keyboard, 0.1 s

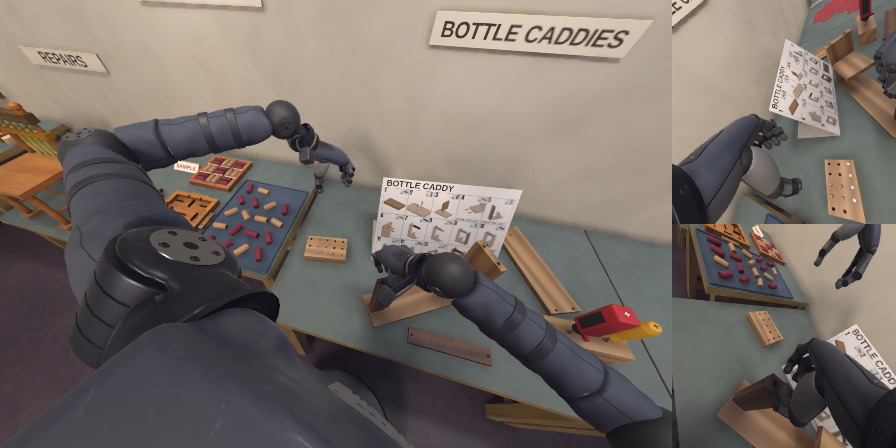R 122 524 256, 0 100 1, -42 -1 91, 6, tips 17 32 103, 18 63 108, 7 44 74, -10 40 66, -21 39 59. L -6 413 478, 0 100 0, -93 1 -37, 61, tips 15 -9 125, 21 -85 126, 4 -84 125, -12 -85 121, -27 -88 109. Base. Head 40 51. Camera 727, 0 77 63, 100 0 0

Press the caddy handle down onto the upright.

R> f3 thumb 1 0 1
